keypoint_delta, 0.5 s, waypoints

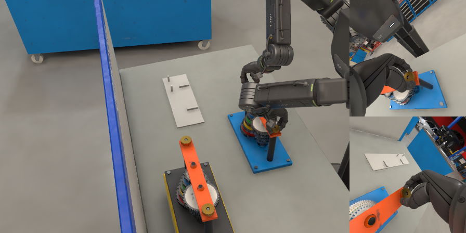R 202 873 1038, 0 100 0, -60 0 80, 22, tips 12 22 104, 20 56 105, 4 57 105, -9 36 47, -18 36 43. L 249 874 819, 0 100 0, -85 0 -53, 22, tips 13 -22 104, 20 -56 105, 5 -58 106, -9 -36 47, -19 -35 42. Base. Camera 1047, -6 70 72, 100 8 0

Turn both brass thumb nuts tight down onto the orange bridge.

R497499501517500507489501490t500498500i500502500m500503500r500500500l500500500 L498499503509501482492501513t500502500i500498500m500497500r500500500l500500500 B500500500
